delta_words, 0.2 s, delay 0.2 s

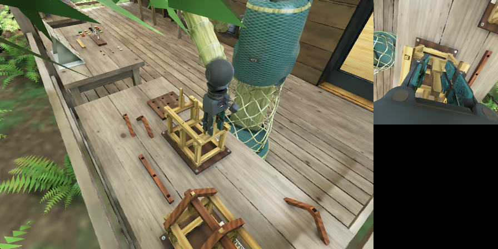R 101 538 554, 0 100 0, -81 0 -58, 38. Base. Camera 743, 0 69 72, 100 0 0

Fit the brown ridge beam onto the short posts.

R up 51 B500500500
